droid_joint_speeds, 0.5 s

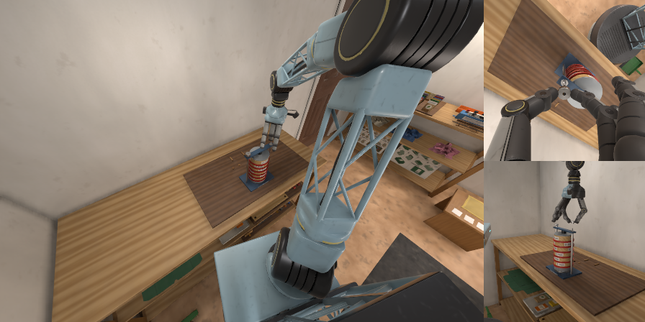R joints 38 18 25 108 -9 56 -153, 618 -176 336, -1 0 -100, -81 59 1, 21, tips 0 -24 176, 30 95 177, 0 21 178, -30 103 173. Torso joints 515. Head -17 48. Camera 16 180 885, 64 -20 -74, -29 -96 0

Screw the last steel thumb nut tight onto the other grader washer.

[0.19, 0.03, 0.23, 0.00, -0.08, 0.01, -0.59, 0.96, 0.000, 0.000, 0.000, 0.000, 0.000, 0.000, 0.000, 0.000, 0.000, 0.000, 0.000, 0.000, -0.001, 0.00, 0.00]
